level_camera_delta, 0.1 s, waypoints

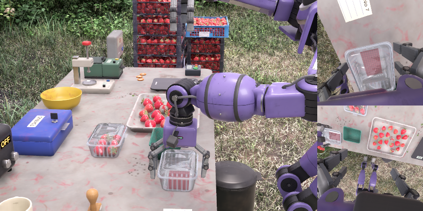R 78 287 1457, 0 100 0, 10 0 99, 128. L 50 639 1091, -3 100 0, -99 -3 10, 127. Camera 678, 0 36 93, 100 1 0

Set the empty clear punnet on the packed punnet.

R500500500500500500501 L500499500501499500473
